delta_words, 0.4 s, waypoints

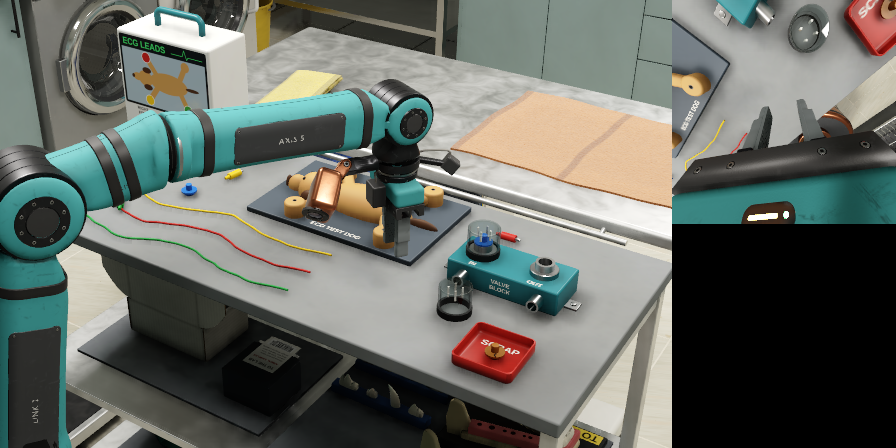R 87 869 1418, 1 100 0, 34 -1 -94, 36. Camera 988, 0 51 86, 100 1 0

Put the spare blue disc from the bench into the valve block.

R left 114 down 1 away 114 ccw 3
